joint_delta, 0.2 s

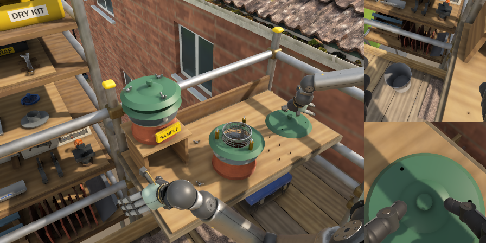R joints 100 56 -125 85 -59 -30 -102, 629 -551 113, 36 -50 -79, -77 -64 5, 44, tips 0 -31 145, 23 103 129, 0 30 147, -23 102 129. L joints 29 -6 26 118 9 -94 58, 641 400 280, 77 7 -64, 9 -100 0, 126, tips 0 76 145, 23 -74 146, 0 -74 147, -23 -74 146. Torso joints 739. Base. Camera 105 677 1052, 59 -51 -63, -68 -74 -4

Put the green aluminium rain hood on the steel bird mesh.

R482493497477525504487499t500501500i500501499m500500500r500501500 L500500500499500500500500t500499500i500500500m500499500r500500500 B500500500
